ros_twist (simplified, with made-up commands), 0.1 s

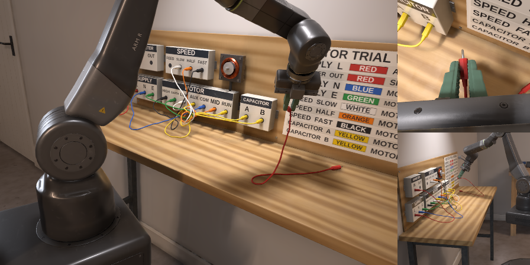R 658 -41 990, 40 41 -82, 72 -69 1, 11. Base. Camera -32 -545 1187, 55 76 -34, 82 -57 5

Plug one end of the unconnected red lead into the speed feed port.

twist: {linear: {x: -0.108, y: 0.175, z: 0.126}, angular: {x: -0.01, y: 0.01, z: -0.23}}
gripper: {position: 0.000}
cmd_vel: {linear: {x: 0.000, y: 0.000}, angular: {z: 0.00}}
